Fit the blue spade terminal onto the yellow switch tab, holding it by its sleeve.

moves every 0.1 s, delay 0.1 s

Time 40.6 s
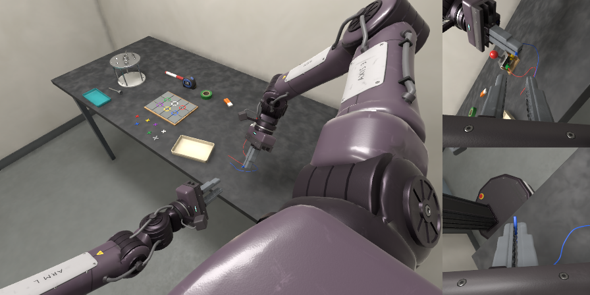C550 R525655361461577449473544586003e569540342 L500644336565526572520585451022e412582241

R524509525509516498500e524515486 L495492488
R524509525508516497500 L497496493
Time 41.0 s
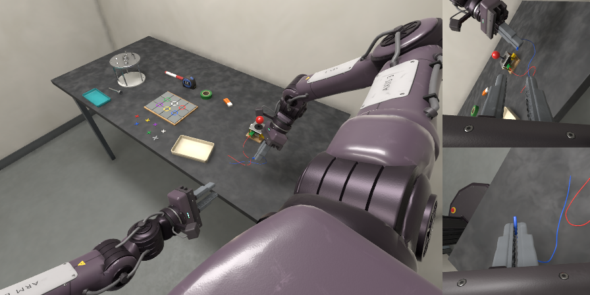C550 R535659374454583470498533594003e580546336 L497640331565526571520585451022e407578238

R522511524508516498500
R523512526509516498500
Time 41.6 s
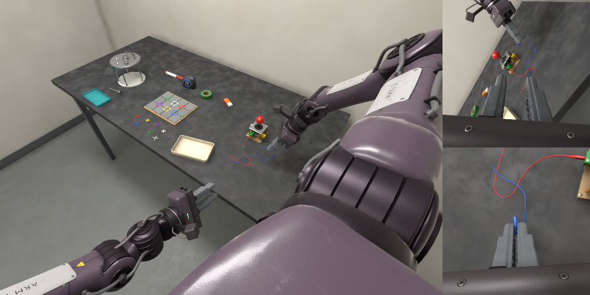C550 R549668392452588502533515593003e584550333 L497640331565526571520585451022e407578238

R518517531509516498500
R514517529508515498500
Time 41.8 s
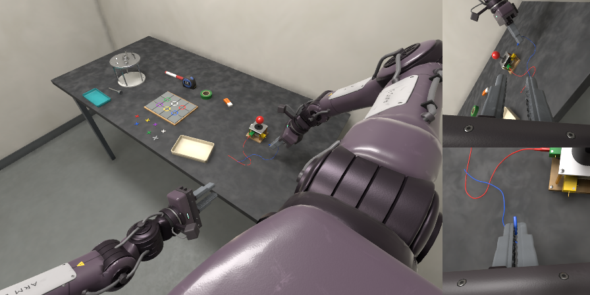C550 R554672399454588514545509589003e585554333 L497640331565526571520585451022e407578238

R508515525506511498500
R502512518504507498500
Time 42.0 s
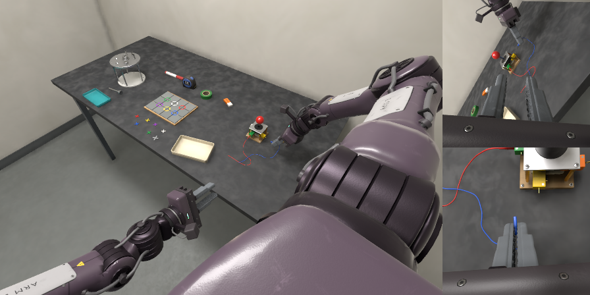C550 R557676406458587524555503584003e585560332 L497640331565526571520585451022e407578238

R497507510502504499500
R496503505
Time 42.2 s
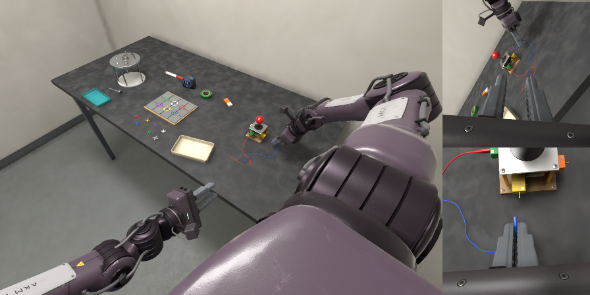C550 R558679411460587529559500580003e584566332 L497640331565526571520585451022e407578238

hold
hold
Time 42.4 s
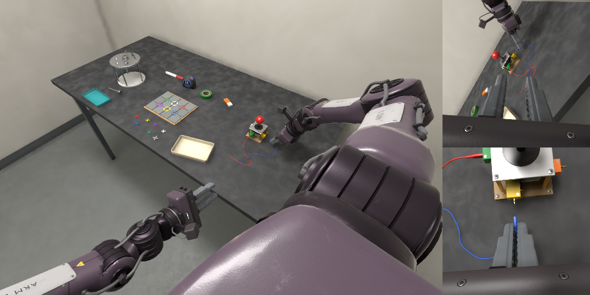C550 R557680413461587530561500580003e583569332 L497640331565526571520585451022e407578238

hold
hold
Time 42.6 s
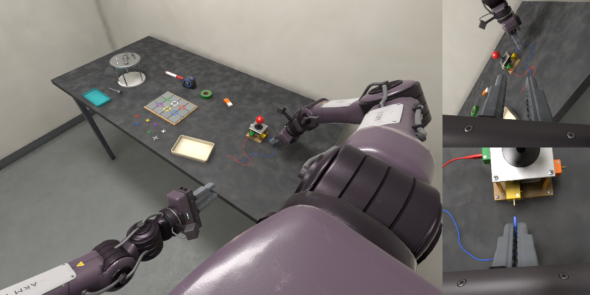C550 R557681413461587530560500580003e583569332 L497640331565526571520585451022e407578238

hold
R499498497
hold
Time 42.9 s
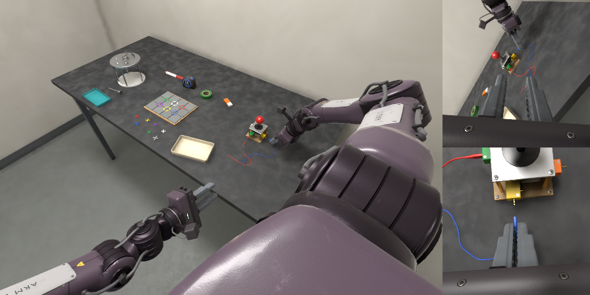C550 R557681413461587530560500580003e583569332 L497640331565526571520585451022e407578238

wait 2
R500497499
R498497501501500501500
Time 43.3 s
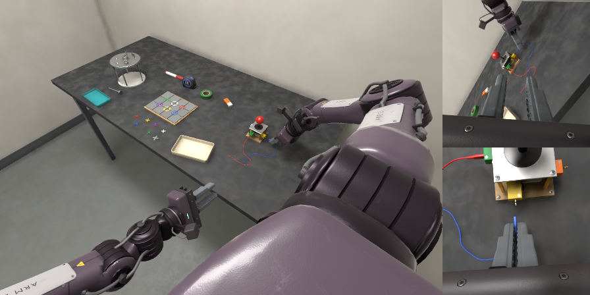C550 R556680413461587530560500580003e583569332 L497640331565526571520585451022e407578238

R497497501
R498498501
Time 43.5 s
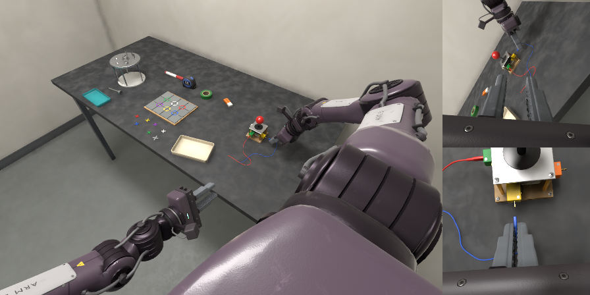C550 R556680413461587530560500580003e583569332 L497640331565526571520585451022e407578238

R498498500501500500500
R498498499
